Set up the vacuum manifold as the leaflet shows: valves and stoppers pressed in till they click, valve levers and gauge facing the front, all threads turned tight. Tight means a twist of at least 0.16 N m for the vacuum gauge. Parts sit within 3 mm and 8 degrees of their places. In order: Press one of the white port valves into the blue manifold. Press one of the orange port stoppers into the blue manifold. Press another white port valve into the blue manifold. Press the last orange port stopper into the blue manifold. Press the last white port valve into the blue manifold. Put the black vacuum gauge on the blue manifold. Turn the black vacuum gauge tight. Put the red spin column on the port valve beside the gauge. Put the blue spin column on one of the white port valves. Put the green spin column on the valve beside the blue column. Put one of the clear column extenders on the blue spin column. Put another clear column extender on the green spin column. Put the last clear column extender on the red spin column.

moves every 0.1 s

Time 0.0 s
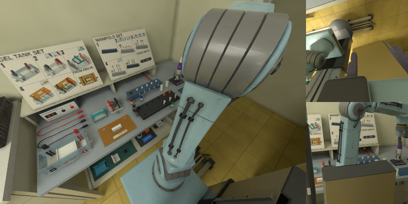C547 R574580355500600500581500559072e528518288 E464547

hold
R493500505
R483500512
R472500519
R463500523
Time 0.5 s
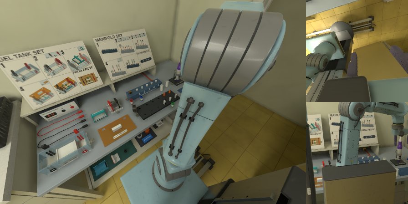C547 R565580361501600500581500559072e527518289 E464547

R456500525
R453500523
R453500519
R452500517
R450500514500499500500
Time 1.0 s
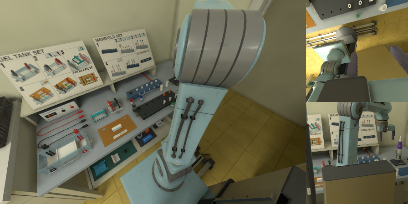C547 R539580372501600500580499559072e524518292 E464547

R450500511
R449500507
R449500505
R449500501
R449500498
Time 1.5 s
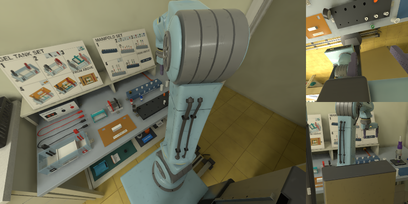C547 R511580374501600500580499560072e520519293 E464547

R450500495
R450500492
R449500489
R450500486500499501500
R452500484
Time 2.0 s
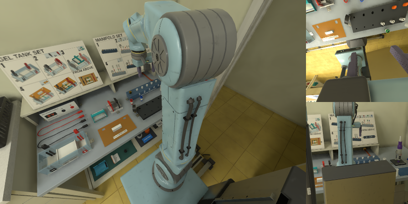C547 R484580368500600500580500560072e516519293 E464547

R453500481
R454500478
R456500475
R463501477
R473501481
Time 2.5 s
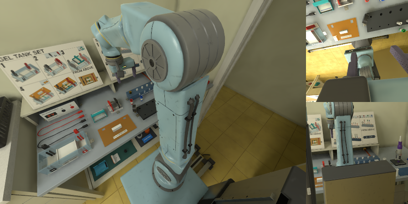C547 R463580357500600500580500560072e512519293 E464547

R484500488
R493499495
hold
hold
hold
B500497500
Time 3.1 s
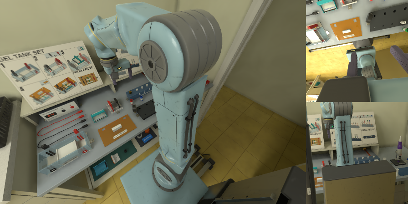C547 R458580354500600500580500561072e512519292 E464547

B500489500
B500479500
B500468500
B500459500
B500450500
